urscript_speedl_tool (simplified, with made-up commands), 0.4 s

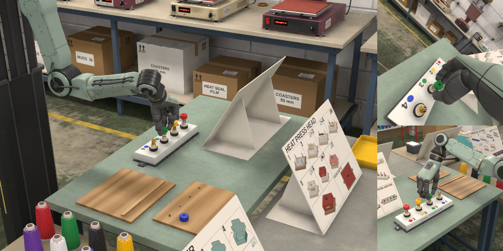R -108 891 1826, 1 100 0, 40 0 92, 31, tips 19 31 149, 31 81 150, 8 82 150, -13 49 79. Base. Camera 988, -1 43 90, 100 2 0

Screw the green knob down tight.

speedl(in_tool([-0.002, 0.000, -0.001, 0.00, 0.01, -0.92]), a=5)
rq_move(186)
set_thumb([0.000, 0.000, 0.000])
set_index([0.000, 0.000, 0.000])
set_middle([0.000, 0.000, 0.000])
set_ring([0.000, 0.000, 0.000])
set_base([0.000, 0.000, 0.000])
